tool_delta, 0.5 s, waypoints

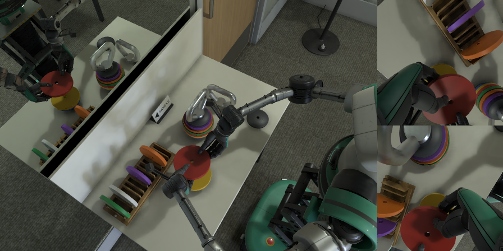R 11 1073 484, -69 53 -50, 33 84 42, 11, tips 16 36 123, 20 63 126, 4 61 125, -13 59 122, -27 58 109. L -51 1068 409, 39 49 78, 36 -86 36, 22, tips 16 -30 124, 21 -70 126, 4 -64 125, -12 -63 121, -27 -65 109. Base. Camera 1240, -3 87 49, 100 4 0

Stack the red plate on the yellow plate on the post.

R498504501496500499489t497521491i500480492m501492496r500496499l500500500 L500492499498499499484t499500500i500510499m501501500l500500500 B500500500
